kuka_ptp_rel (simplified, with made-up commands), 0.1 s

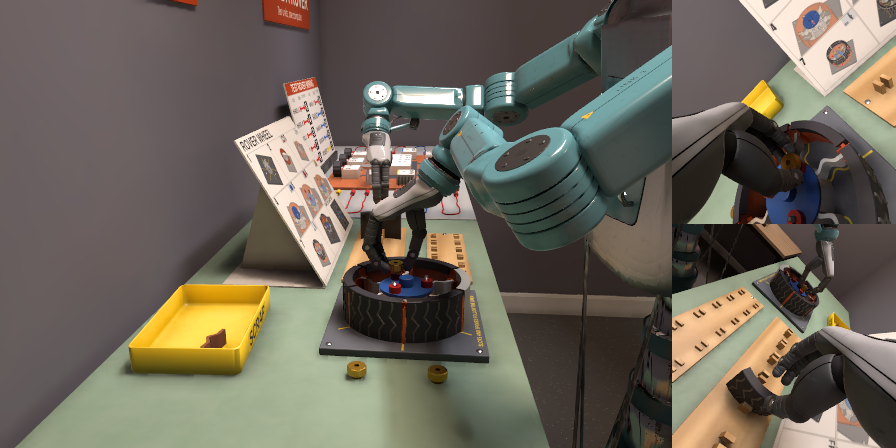R joints 51 46 -33 64 92 -92 -86, 494 -358 93, 0 0 -100, 1 100 0, 24, tips 15 27 125, 24 66 125, 7 66 125. L joints 60 19 -82 109 20 -93 83, 448 24 77, 0 1 -100, -100 -2 0, 18, tips 15 -30 124, 24 -63 125, 6 -63 125. Torso joints 340. Base. Camera 421 888 387, 13 -95 -27, -99 -13 -2

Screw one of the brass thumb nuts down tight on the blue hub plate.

R: PTP_REL {A1 0.01, A2 -0.12, A3 -0.06, A4 -0.30, A5 -0.06, A6 0.05, A7 -0.20}
R: GRIP(23.6)
L: PTP_REL {A1 2.51, A2 3.28, A3 -1.83, A4 -0.33, A5 5.45, A6 10.13, A7 -10.70}
L: GRIP(2.1)
SET_torso({t1 0.9})
